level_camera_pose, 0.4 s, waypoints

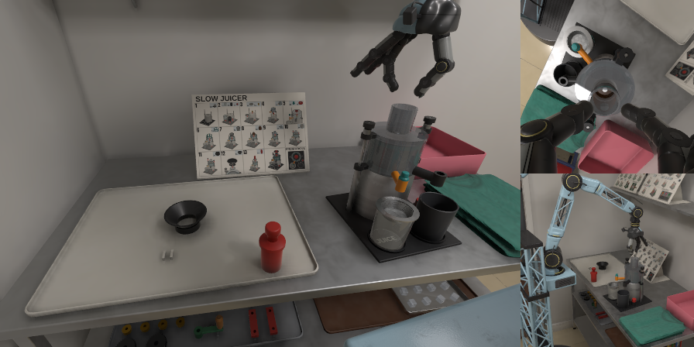R 349 126 635, 0 100 1, -62 -1 78, 38, tips 0 -31 176, 30 124 157, 0 30 178, -30 125 157. Camera 500, 1 51 86, 100 -1 0
R587532409500600501438499578038t500500500i500500500m500500500r500500500

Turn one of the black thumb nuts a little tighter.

R584532408500600500407500536038i500499500r500501500
